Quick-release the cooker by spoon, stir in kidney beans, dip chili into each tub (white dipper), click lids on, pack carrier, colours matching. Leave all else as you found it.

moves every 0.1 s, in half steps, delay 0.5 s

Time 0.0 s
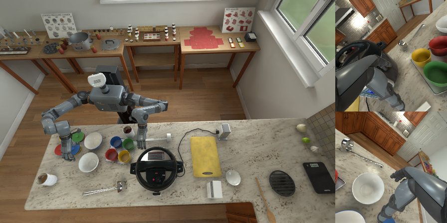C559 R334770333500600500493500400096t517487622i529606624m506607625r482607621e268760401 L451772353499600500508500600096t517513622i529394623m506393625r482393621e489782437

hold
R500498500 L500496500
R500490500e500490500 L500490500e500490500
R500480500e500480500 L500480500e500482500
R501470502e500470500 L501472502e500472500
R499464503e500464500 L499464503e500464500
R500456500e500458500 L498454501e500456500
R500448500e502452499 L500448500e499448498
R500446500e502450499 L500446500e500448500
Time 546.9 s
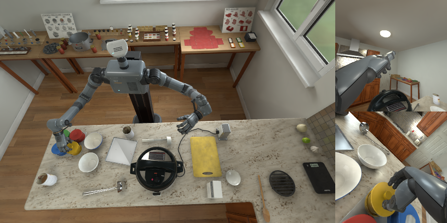C559 R307789350500600499520499402043t517514623i526574625m506574624r485574621e317772456 L515709352413540472507567574000t567405580i527419605m506415611r484421606e541752456

R554422540t500495500i500505500m500505500r500505500
R556420541t500497500i500502500
R559420542t500494500i500505500m500505500r500505500
R557420543499500498500t500490500i501509500m500509500r499509500e481474488
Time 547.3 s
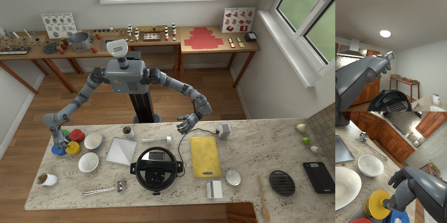C559 R312773352500600499521499402044t517516623i526577625m506577624r485577621e314769453 L515709352413540472507567574000t567405580i527419605m506415611r484421606e541752456

R542442531t500491500i501509500m500508500r499509500e475470497
R518474514e484480502
Rm500502500
hold
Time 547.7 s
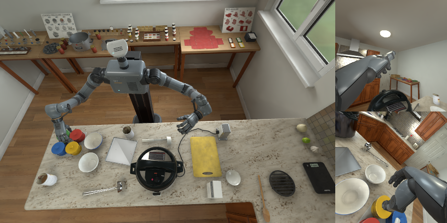C559 R324756361499600499521499402054t517512624i527582625m506582624r484582621e313767453 L515709352413540472507567574000t567405580i527419605m506415611r484421606e541752456

R499502498
hold
hold
R503498501
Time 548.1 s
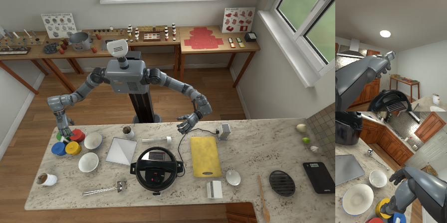C559 R331747366499600498521498402072t517503624i528591625m506591624r483591621e309762452 L515709352413540472507567574000t567405580i527419605m506415611r484421606e541752456

hold
hold
hold
hold
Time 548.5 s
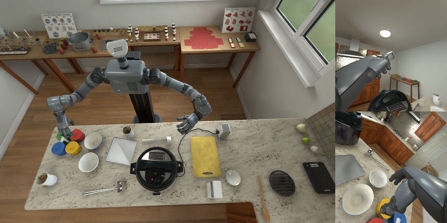C559 R331747366500600498521499402072t517502624i528591625m506591624r483592621e309762452 L515709352413540472507567574000t567405580i527419605m506415611r484421606e541752456

hold
hold
hold
hold
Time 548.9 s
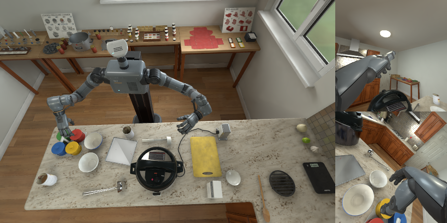C559 R331747366500600498521498402072t517502624i528591625m506591624r483592621e309762452 L515709352413540472507567574000t567405580i527419605m506415611r484421606e541752456

hold
hold
hold
hold
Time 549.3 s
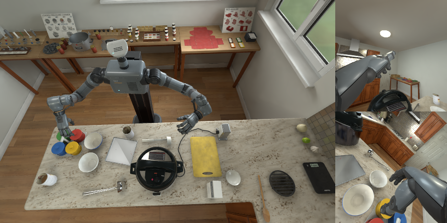C559 R331747366500600498521498402072t517502624i528591625m506591624r483592621e309762452 L515709352413540472507567574000t567405580i527419605m506415611r484421606e541752456

hold
hold
hold
hold
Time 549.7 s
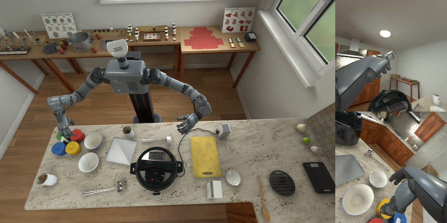C559 R331747366500600498521498402072t517502624i528591625m506591624r483592621e309762452 L515709352413540472507567574000t567405580i527419605m506415611r484421606e541752456

hold
hold
hold
